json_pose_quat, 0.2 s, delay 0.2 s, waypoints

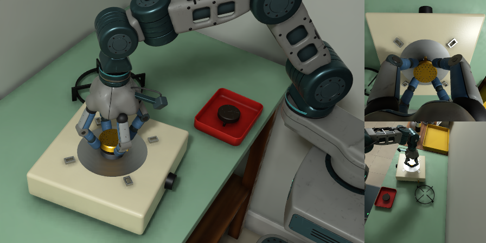R 530 285 118, 0 1 -100, 55 83 1, 51, tips 0 -35 157, 35 0 156, 0 36 157, -36 0 157. Camera 62 938 912, 32 -67 -67, -85 -51 10
{"arm": {"position": [0.530, 0.285, 0.118], "rotation": [0.001, 0.290, 0.957, 0.004], "gripper": 0.051, "thumb": [0.000, -0.035, 0.157], "index": [0.035, 0.000, 0.156], "middle": [0.000, 0.036, 0.157], "ring": [-0.036, 0.000, 0.157]}}

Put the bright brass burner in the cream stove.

{"arm": {"position": [0.530, 0.284, 0.109], "rotation": [0.001, 0.293, 0.956, 0.005], "gripper": 0.037, "thumb": [0.000, -0.014, 0.148], "index": [0.004, 0.001, 0.142], "middle": [-0.002, 0.002, 0.141], "ring": [-0.004, 0.001, 0.142]}}
